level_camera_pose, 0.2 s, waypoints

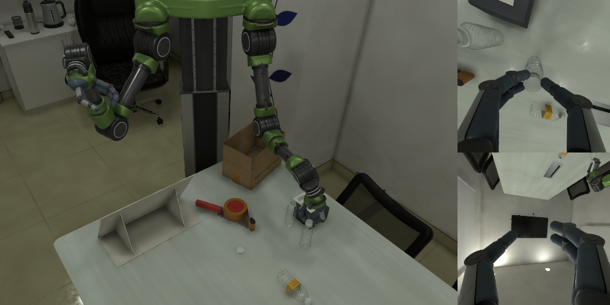R -373 653 1054, 72 38 -57, 57 14 81, 54, tips 0 -36 146, 12 35 147, -12 35 146. L 367 1220 1093, 0 100 1, 77 0 -64, 20, tips 0 19 145, 12 -14 145, -12 -21 146. Base. Camera 2131, 1 62 78, 100 -2 0
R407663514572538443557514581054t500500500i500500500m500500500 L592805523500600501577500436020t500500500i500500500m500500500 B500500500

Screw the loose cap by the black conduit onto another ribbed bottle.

R409665513573536443560506580063t500495500i500505500m500505500 L590797523495600499581504441005t500492498i500502499m500511497
